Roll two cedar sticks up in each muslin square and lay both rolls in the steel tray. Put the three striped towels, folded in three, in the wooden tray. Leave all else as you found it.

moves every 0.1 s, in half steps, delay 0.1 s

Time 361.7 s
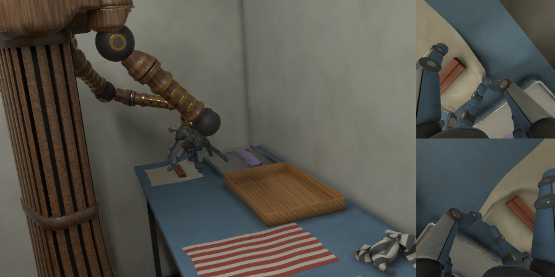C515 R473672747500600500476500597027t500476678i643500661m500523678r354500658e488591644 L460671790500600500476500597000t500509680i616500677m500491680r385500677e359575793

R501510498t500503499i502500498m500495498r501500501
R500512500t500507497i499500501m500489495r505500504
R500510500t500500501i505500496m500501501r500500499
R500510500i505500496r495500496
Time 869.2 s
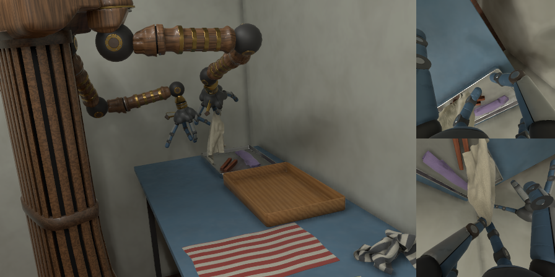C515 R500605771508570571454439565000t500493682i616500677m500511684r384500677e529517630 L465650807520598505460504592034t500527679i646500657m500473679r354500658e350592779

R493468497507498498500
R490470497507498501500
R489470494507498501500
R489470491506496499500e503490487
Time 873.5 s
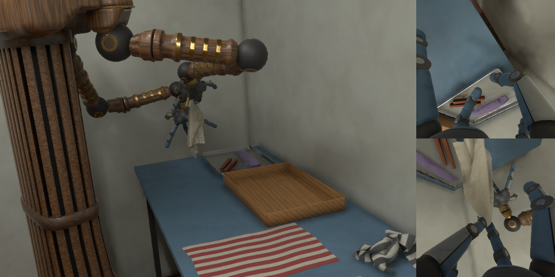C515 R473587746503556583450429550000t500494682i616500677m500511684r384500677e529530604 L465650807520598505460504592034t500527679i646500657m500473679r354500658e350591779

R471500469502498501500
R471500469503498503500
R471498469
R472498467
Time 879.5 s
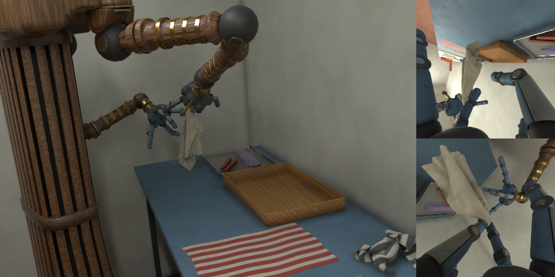C515 R473587701475553581487415551000t500494682i616500677m500512684r384500677e517504554 L450620741563543435510578561040t500530679i646500657m500470679r354500658e322616730

hold
R496498502 L494500501
L494502501
R496500502
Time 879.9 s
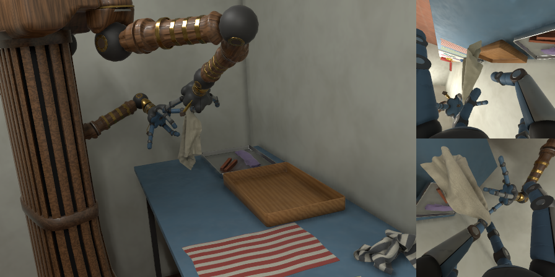C515 R473587701475553581487415551000t500494682i616500677m500512684r384500677e517504554 L449620741563542435510578561040t500530679i646500657m500470679r354500658e321616730

hold
hold
hold
hold
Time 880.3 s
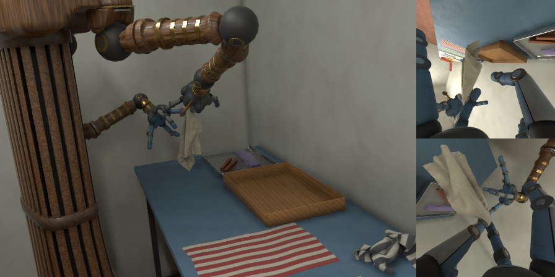C515 R473587701475553581487415551000t500494682i616500677m500512684r384500677e517505554 L449620741563543435510578561040t500530679i646500657m500470679r354500658e321616730

hold
hold
hold
hold
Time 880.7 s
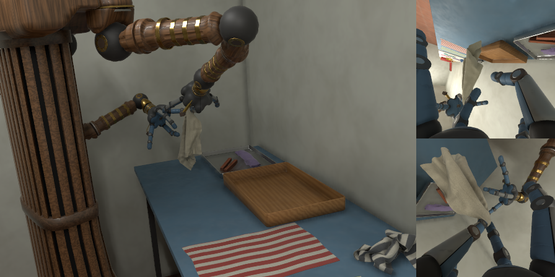C515 R473587701475553581487415551000t500494682i616500677m500512684r384500677e517505554 L449620741563543435510578561040t500530679i646500657m500470679r354500658e321616730

hold
hold
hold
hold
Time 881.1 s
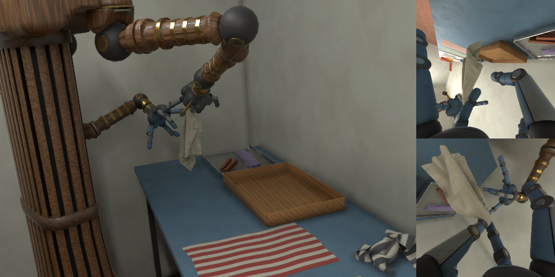C515 R473587701475553581487415551000t500494682i616500677m500512684r384500677e517505554 L449620741563543435510578561040t500530679i646500657m500470679r354500658e321616730

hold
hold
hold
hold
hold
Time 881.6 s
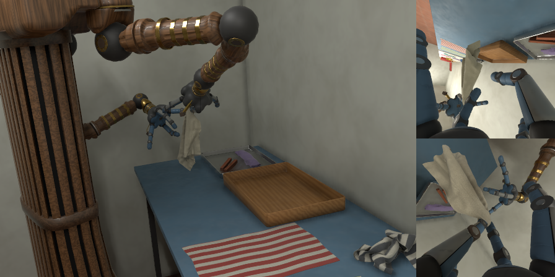C515 R473587701475553581487415551000t500494682i616500677m500512684r384500677e517505554 L449620741563543435510578561040t500530679i646500657m500470679r354500658e321616730

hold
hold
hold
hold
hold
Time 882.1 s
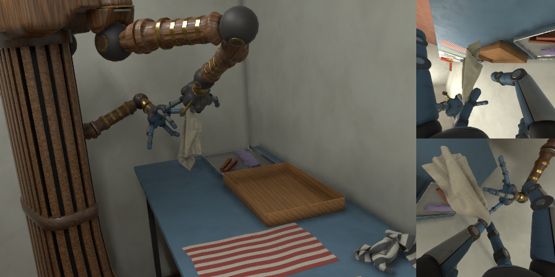C515 R473587701475553581487415551000t500494682i616500677m500512684r384500677e517505554 L449620741563543435510578561040t500530679i646500657m500470679r354500658e321616730

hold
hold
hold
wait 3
L506502502499504502500e514500514
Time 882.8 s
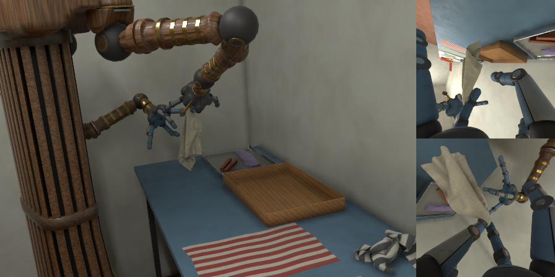C515 R473587701475553581487415551000t500494682i616500677m500512684r384500677e517505554 L449620741563543435510578561040t500530679i646500657m500470679r354500658e321616730

L516506503497506503500e525496530
L523508503496506505500e525492543
R497498500 L527508504495508506500e527488550
L527508504495508506500e530486552
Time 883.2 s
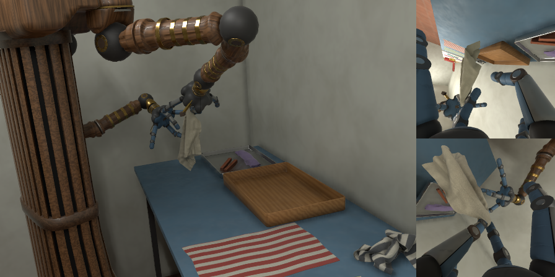C515 R473587701475553581487415551000t500494682i616500677m500512684r384500677e517505554 L454622742557543430511581558040t500530679i646500657m500470679r354500658e327614739

L529508505495508506500e526478564
L533508506494508508500e530474568
L536510506494508508500e541474564
L539512506494510508500
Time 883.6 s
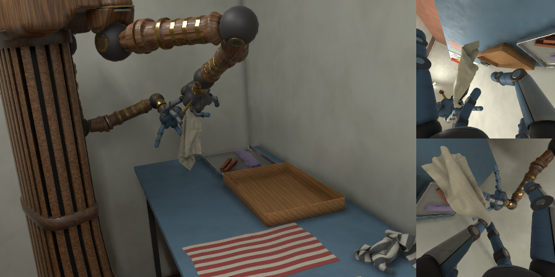C515 R473587701476553581487415551000t500494682i616500677m500512684r384500677e517505554 L462624743548543424509584554040t500530679i646500657m500470679r354500658e334609754

L541512507495510509500
L541512507495510509500
L532510505494508508500
L522506505496504505500
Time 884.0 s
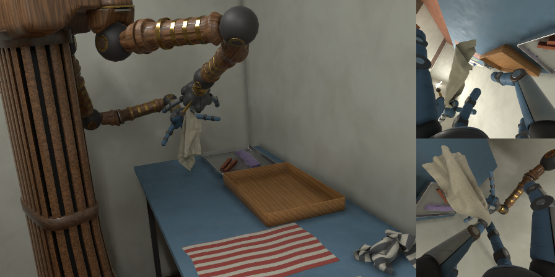C515 R473587701476553581487415551000t500494682i616500677m500512684r384500677e517505554 L471627744538542418508587549040t500530679i646500657m500470679r354500658e346602766

L512504502499502502500
hold
hold
hold
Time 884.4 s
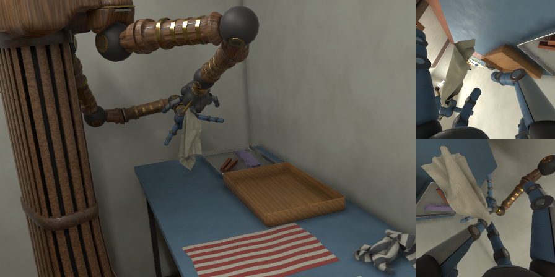C515 R473587701475553581487415551000t500494682i616500677m500512684r384500677e517505554 L473627744537542417508587548040t500530679i646500657m500470679r354500658e349601768

L497498500
hold
hold
hold
hold
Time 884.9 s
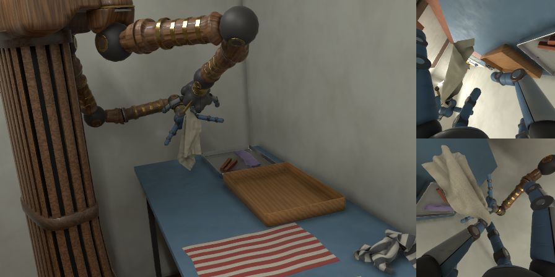C515 R473587701475553581487415551000t500494682i616500677m500512684r384500677e517505554 L473627744537542417508587548040t500530679i646500657m500470679r354500658e348601768

hold
hold
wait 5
R497498500500498497500 L496500499498498506500
R497498500501494493500 L493500497497494510500
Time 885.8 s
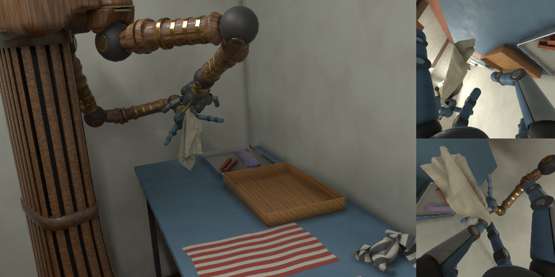C515 R473587701475553581486415551000t500494682i616500677m500512684r384500677e517504554 L473628744536542417505588547040t500530679i646500657m500470679r354500658e348601768

R498500499503492487500 L490500497495492516500
R498500499505490484500 L488500496492490519500
R497498500505488484500t500521489m500469482 L487498494492488522500
R499498502504488483500t500523487m500467479 L488498493492488522500e492496504
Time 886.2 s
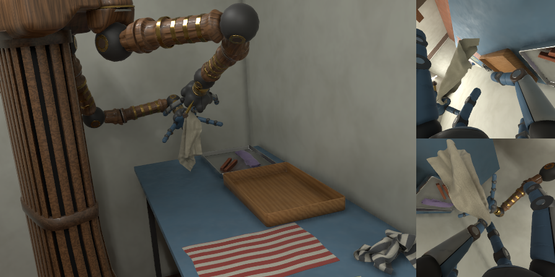C515 R473587701475553581473416547000t500494682i616500677m500512684r384500677e518502556 L471628743537544418489590543040t500530679i646500657m500470679r354500658e346602766

R500498500504488483500m500466479 L488500496492490522500
R497498500504488483500 L488500496492490522500
R497498500504490483500 L488500496494490521500
R498498499505490484500 L488500493492490519500
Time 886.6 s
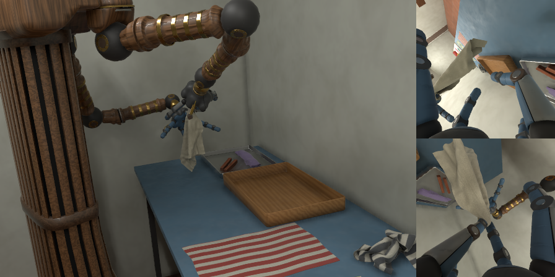C515 R473587701475554580458419541000t500494682i616500677m500512684r384500677e518499557 L469628742536545419470588536040t500530679i646500657m500470679r354500658e344602766

R498498499505488484500 L488500493491488521500
R497500500504488483500 L489500494492488522500
R499500502504488483500 L488500496492490522500
R499498502505488484500 L488500496492490522500
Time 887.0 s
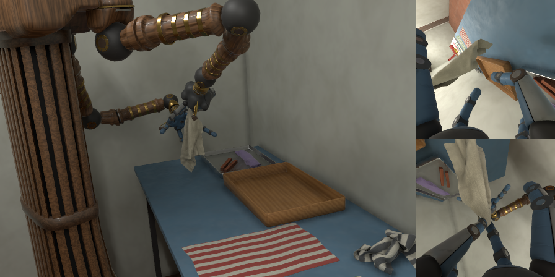C515 R474587701475555580442425533000t500494682i616500677m500512684r384500677e519497559 L466628741536547419450583525040t500530679i646500657m500470679r354500658e342603765

R498498499505488484500 L488500496492490522500e497496507
R498498499504488483500 L488500493492490522500e495496509
R497498500504490483500 L488498493491490521500
R497498500505490484500 L488498496491490521500
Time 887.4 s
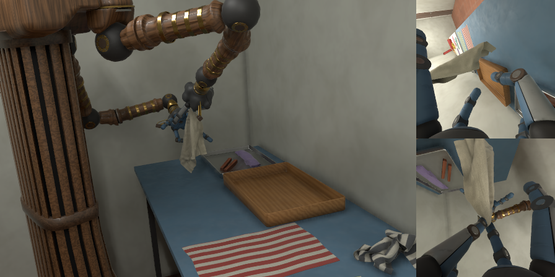C515 R474587701475555579432432526000t500494682i616500677m500512684r384500677e519495560 L465629740535547419436575517040t500530679i646500657m500470679r354500658e341603765

R497498500505488484500 L488500496492488522500
R500500500504488483500 L488500493494488521500
R500500500504488483500 L488500493494490521500
R497498500504488483500 L488500496492490522500
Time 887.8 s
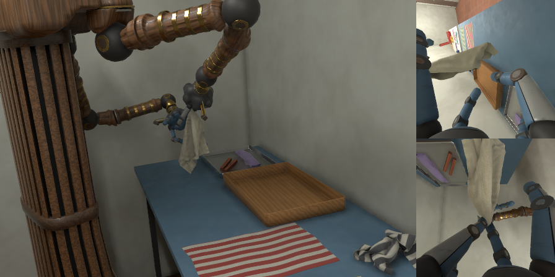C515 R474587702475556579420442515000t500494682i616500677m500512684r384500677e519493562 L462629738533549419422562505040t500530679i646500657m500470679r354500658e339603764

R497498500504488483500 L488500496492490522500
R498498499507488482500t500523487 L488500496492490522500
R498500499505490484500 L488500493491490521500e498496506
R498500499504490483500 L488500493491490521500
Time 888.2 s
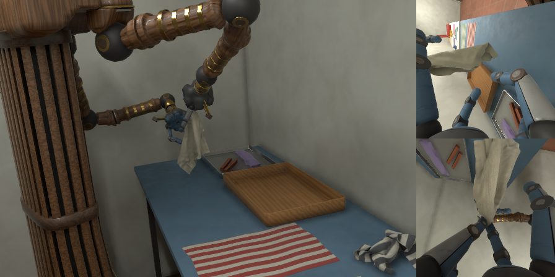C515 R475587702475556579413451507000t500494682i616500677m499512684r384500677e520492563 L460629737532549419413549496040t500530679i646500657m500470679r354500658e338603764

R499498502504488483500 L488500496492488522500
R499498502505488484500 L488500496492488522500
R497498500505488484500 L488500496492490522500
R498498499504488483500 L489500494492490522500
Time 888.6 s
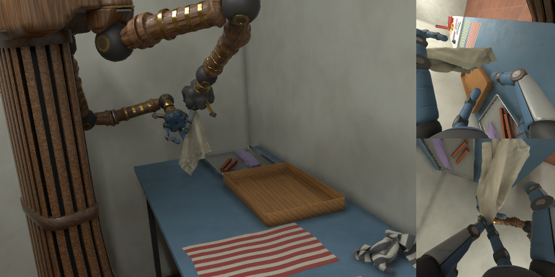C515 R475587702475556579407464497000t500494682i616500677m499512684r384500677e520490564 L458629736531550419407532485040t500530679i646500657m500470679r354500658e337603764

R498498499504490483500 L489500494494490521500
R497500500504490483500 L487500494494490521500
R497500500504488483500 L487500494491488521500
R500498500505488484500 L488500496491490521500e496496505
